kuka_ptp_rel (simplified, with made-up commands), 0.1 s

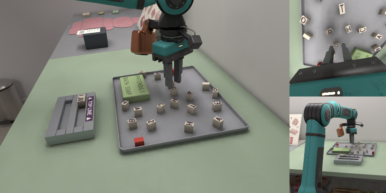R joints -7 14 89 0 78 -129, 787 89 57, -1 0 -100, -69 -72 0, 26. Camera 769 -464 349, -10 85 -52, 99 7 -8

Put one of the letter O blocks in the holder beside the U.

PTP_REL {A1 0.02, A2 -0.02, A3 0.03, A4 0.03, A5 -0.06, A6 -0.26}
